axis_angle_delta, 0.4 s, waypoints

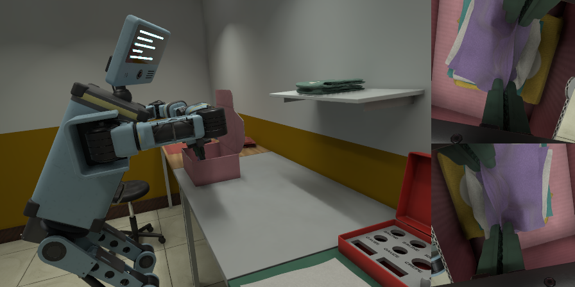R 436 99 104, 14 16 -98, 99 -1 14, 2. L 434 182 103, 16 -15 -98, -99 1 -16, 3. Base. Camera 172 -1108 466, 26 94 -24, 95 -29 -10

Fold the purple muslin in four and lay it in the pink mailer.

right position: 2.3 0.0 3.5; rotation: -0.02 -1.00 -0.02 9.4; gripper: 0.0
left position: 2.3 0.0 3.5; rotation: -0.02 -1.00 0.01 9.5; gripper: 0.0
base: 0.0 0.0 0.0
